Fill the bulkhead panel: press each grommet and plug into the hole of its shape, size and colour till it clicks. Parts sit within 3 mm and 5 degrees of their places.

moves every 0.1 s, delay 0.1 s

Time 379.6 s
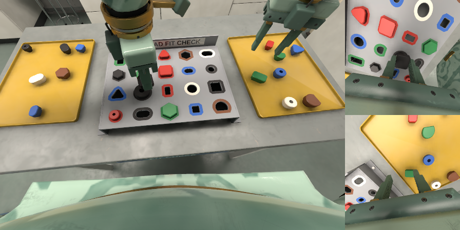C565 R568570332500600500596500474052e620521284 L488567304499600500528500404031e413520301 E498566

R548499522501498499500 L550499505500505499500
R548499522 L550500506501505499500
R548500521500498499500 L549500506501504499500
R547501521 L548500506501504499500e547506501
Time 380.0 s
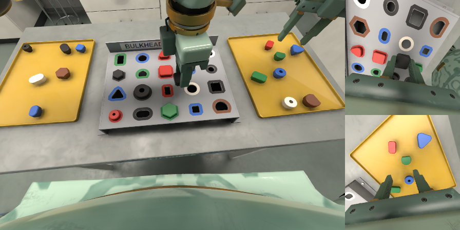C565 R590570342500600500597500476052e624521279 L509567306499600500521500402031e435519306 E498566

R543506520501498499500 L546503505501505499500e545509498
R537514518 L542507505500505499500e541511496
R526519513501498499500 L532510504500504499500
R512519507 L518512503501503499500
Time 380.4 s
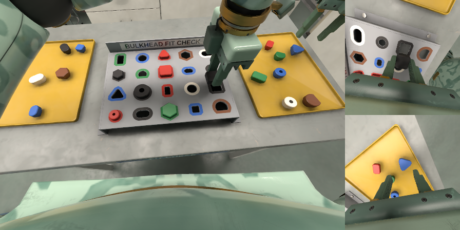C565 R608574350500600500598500479052e624522280 L529569308499600499514499401031e455522305 E498566

R502512502 L506509502501502499500
R499504500
R499500500500500500500
hold
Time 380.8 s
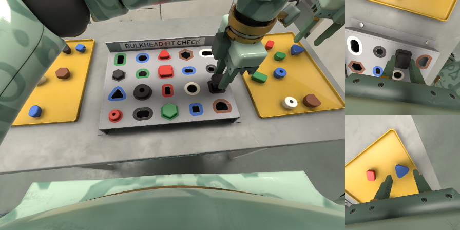C565 R610579351501600500598499480052e624524280 L532572308500600500512500401033e460525305 E498566

hold
R500504499 L500502499500501500500
R501509498500501500500 L500505498
R501513499 L500507498
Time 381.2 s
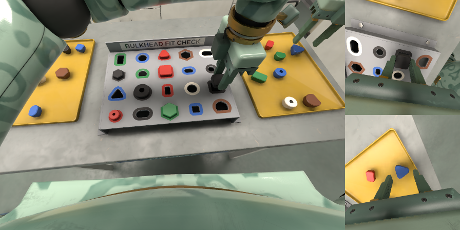C565 R610580351500600500598500480052e624525280 L532573308500600500511500401034e460526305 E498566

R500513500 L499507499
R499511500 L499509500
R499508500 L500511500
R500504499 L500511499
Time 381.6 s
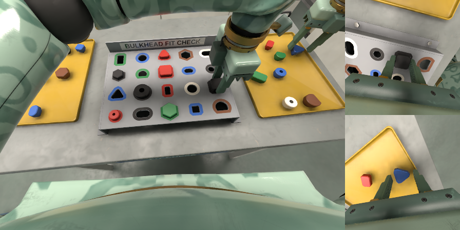C565 R610586351500600500598500479052e624527280 L532577308500600500511500401035e460528305 E498566

R500501500500500500460 L500511499
R500501500500500500460 L500508500
R500501501500500500460 L500503500
R501501500500500500490 L500500500
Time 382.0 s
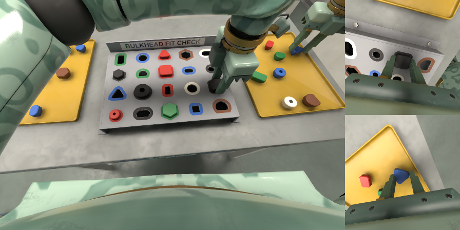C565 R610586351500600500598500479034e624528281 L532577308500600500511500401035e460529305 E498566

R501501500500500500490 L500497500
R501501500500500500490 L500496500
R501501500500500500490
hold
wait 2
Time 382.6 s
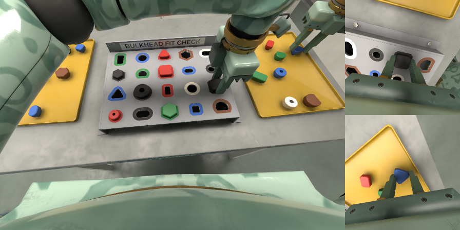C565 R610586351500600499598500479033e624528281 L532577308500600500511500401035e460529305 E498566

hold
L500496499500500500510
hold
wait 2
R500495500 L500496500
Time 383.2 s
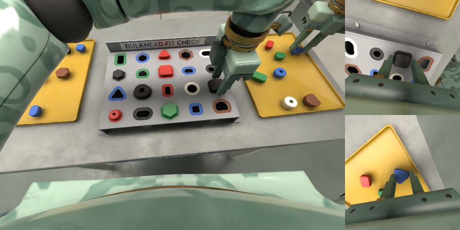C565 R610586351500600500598500479033e624528281 L532576308500600500511500401045e460528305 E498566

R499484499 L500488500
R494471497 L494480501
R487462494 L482476504500501500500
R476464491500501500500 L469479508500502500500e471491504
